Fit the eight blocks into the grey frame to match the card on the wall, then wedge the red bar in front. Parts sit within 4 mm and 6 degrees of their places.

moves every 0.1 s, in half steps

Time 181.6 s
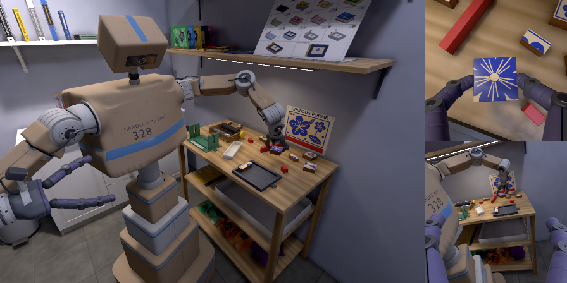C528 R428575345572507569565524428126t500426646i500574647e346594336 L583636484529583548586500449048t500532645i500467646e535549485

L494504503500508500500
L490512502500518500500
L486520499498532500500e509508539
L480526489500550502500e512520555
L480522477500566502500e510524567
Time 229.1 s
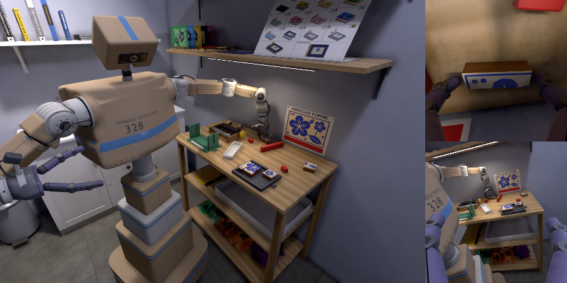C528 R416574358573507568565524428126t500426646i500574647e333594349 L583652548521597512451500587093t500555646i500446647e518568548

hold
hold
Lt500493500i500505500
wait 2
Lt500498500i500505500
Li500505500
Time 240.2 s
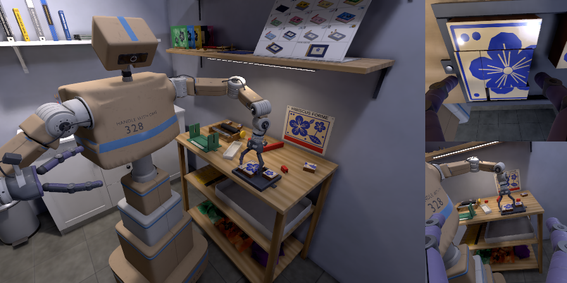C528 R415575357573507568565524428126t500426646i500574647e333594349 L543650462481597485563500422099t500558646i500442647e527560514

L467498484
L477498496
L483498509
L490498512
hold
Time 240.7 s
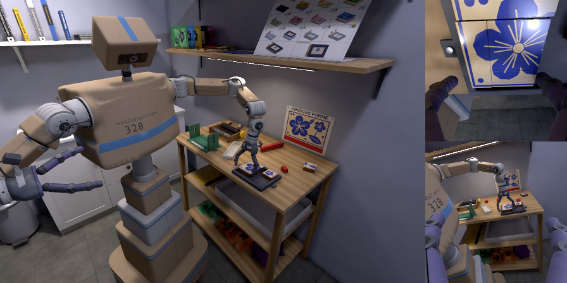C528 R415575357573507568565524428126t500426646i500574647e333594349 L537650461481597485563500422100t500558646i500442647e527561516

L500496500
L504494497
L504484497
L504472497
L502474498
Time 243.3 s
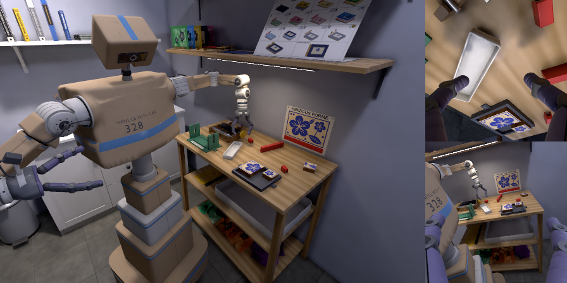C528 R416575358573507568565524428126t500426646i500574647e333593349 L542633532502597476599500510071t500544646i500457646e495560575

L502498601500462500500e452500529
L502498599502462500500e458486524
L502498599502462500500e462476517
L504498601502462500500e470468514
L504498599502462500500e476468511
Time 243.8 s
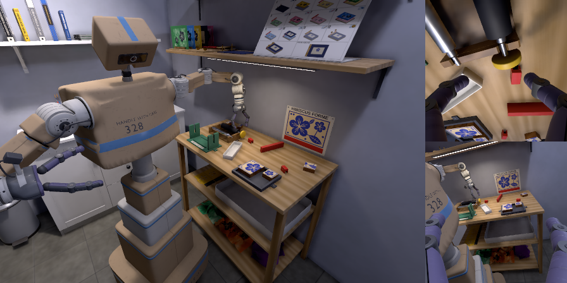C528 R416575358573507568565524428126t500426646i500574647e334594349 L543633556509597477591501541071t500544646i500457646e484556581

L502498601502462500500e483466505
L502496601502462498500e490478502
L502500601502462498500e500488498
L503502603502462500500e509500496
L502510601502462500500
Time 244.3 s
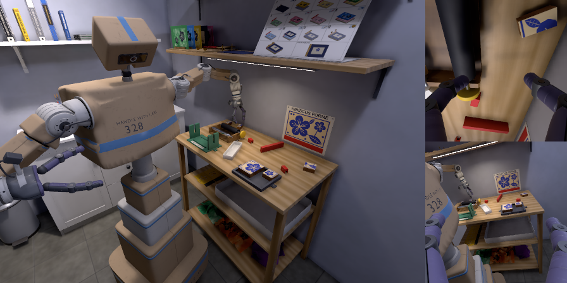C528 R416575358573507568565524428126t500426646i500574647e334594349 L545633584517597482572500570071t500544646i500457646e483551581

L504516597502462500500
L503526581502466500500
L502532555502474500500
L501526528502484500500
hold
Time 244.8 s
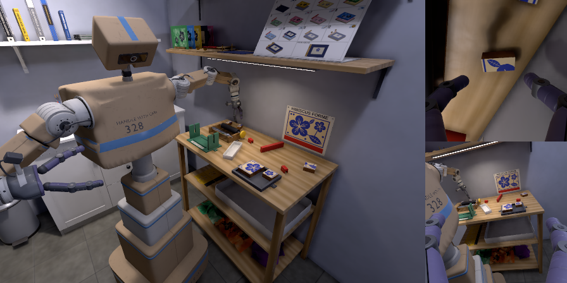C528 R416574358573507568565524428126t500426646i500574647e334594349 L546640604521597488549500587071t500544646i500457646e491556577

hold
hold
hold
hold
L498496498
L497496496
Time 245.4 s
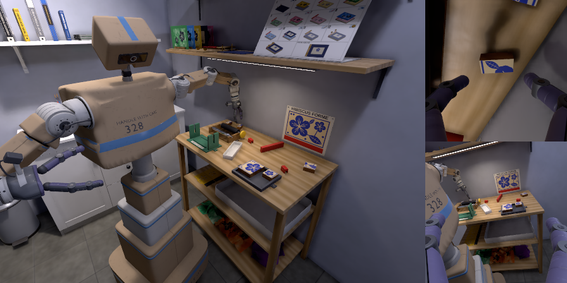C528 R416574358573507568565524428126t500426646i500574647e334594349 L546641604521597489547500588071t500544646i500457646e490556578

hold
hold
L498500500t500499500i500501500
L502512500500498500500t500496500i500506500
L506528499t500488499i500517498
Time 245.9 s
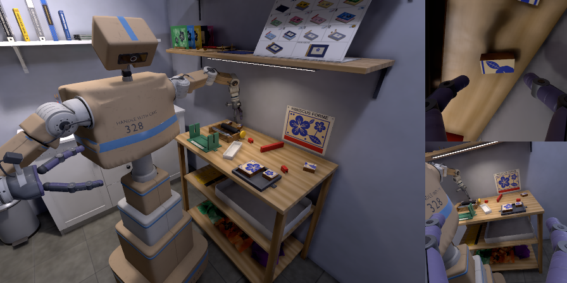C528 R416574358573507568565524428126t500426646i500574647e334594349 L546642604521597489547500588069t500543646i500458646e491557578

L508536497500498500500t500494500i500508500
L506536499t500502500i500497500
L502532500t500506501i500491501
L498526500
L498512500
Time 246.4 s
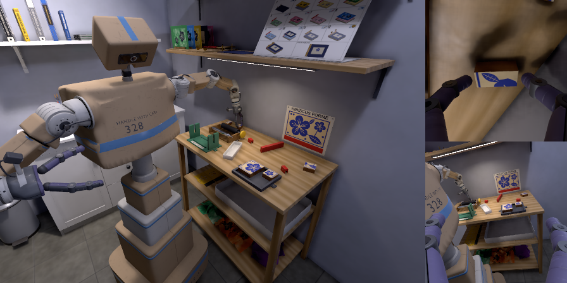C528 R416574358573507568565524428126t500426646i500574647e334594349 L548651604521597489546500589065t500541646i500460646e493560576

hold
hold
hold
Lt500495500i500505500
hold
Lt500495500i500505500
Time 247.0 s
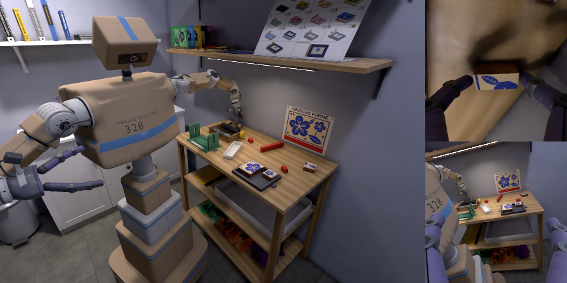C528 R416574358573507568565524428126t500426646i500574647e334594349 L548652604521597489546500589058t500538646i500463647e493561576

Lt500495500i500505500
Lt500495500i500505500
Lt500495500i500505500
Lt500494499i500509499
Lt500481495i500529492
Lt500469488i500545480
Lt500465486i500549476
L499480496502498498500t500464485i500550475
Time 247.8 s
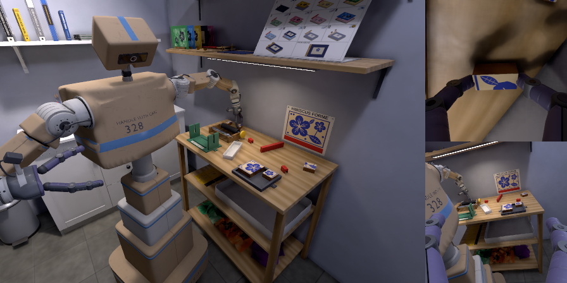C528 R416574358573507568565524428126t500426646i500574647e334594349 L548652604521597489546500589048t500532646i500467646e493561576

L501452492505498495500t500465486
L505430475508500490500
L519422448512502488500
L533436423512502486500
L543458405510502486500e477502510
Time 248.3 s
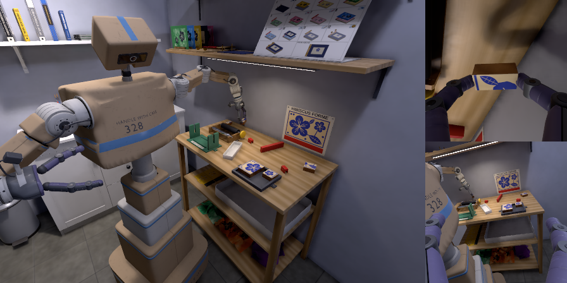C528 R415574358573507568565524428126t500426646i500574647e334594349 L554636591531595498545487588048t500532645i500467646e482554582

L544480398504502489500
L545492392499502492500
L536498406497508494500
L523498429500520498500
L513496449504530499500
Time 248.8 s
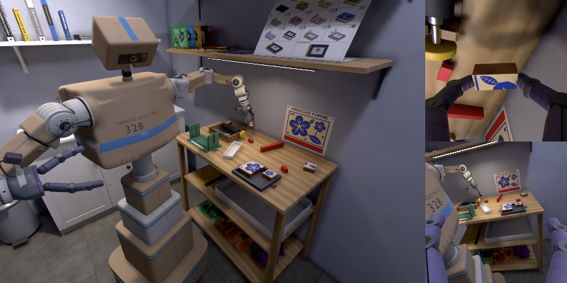C528 R416574358573507568565524428126t500426646i500574647e334594349 L563635568536593496553483583048t500532645i500467646e486556580

L507496462506536501500
L504498467506540501500
L502498467506540501500
L502498465508538501500
L502496467508538501500
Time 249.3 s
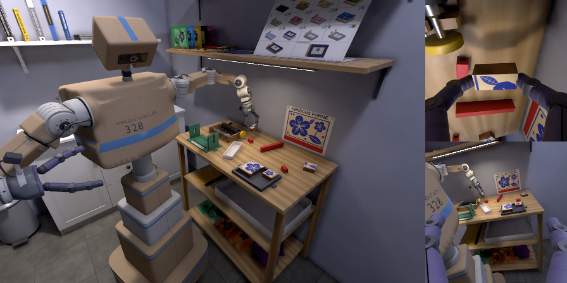C528 R416574358573507568565524428126t500426646i500574647e334594349 L565635558532594491578479558048t500532645i500467646e491556577

L502496467508538501500
L500496465508538499500
L499496464508540499500
L500496465508538499500
L498498466508538501500
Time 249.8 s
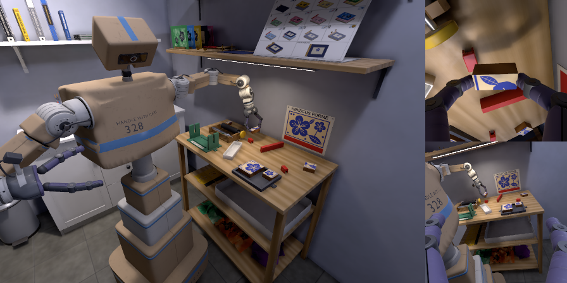C528 R416574358573507568565524428126t500426646i500574647e334594349 L565634549529595487593475525048t500532645i500467646e495557575

L496498466508538501500
L498496466508538499500
L495496464508540499500
L493498465508538499500
L493498465508538499500
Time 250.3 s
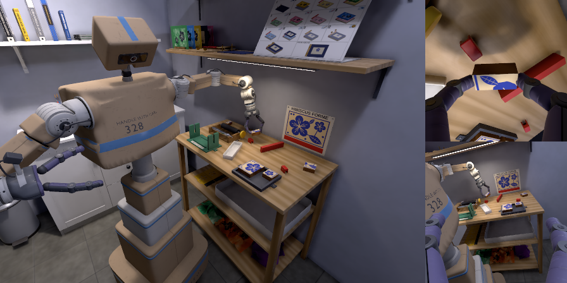C528 R416574358573507568565524428126t500426646i500574647e334594349 L564635539525596485596474490048t500532645i500467646e499558572

L493496465508540501500
L494496467507540503500
L496496466505538503500
L494498467505538505500
L492498467505538507500
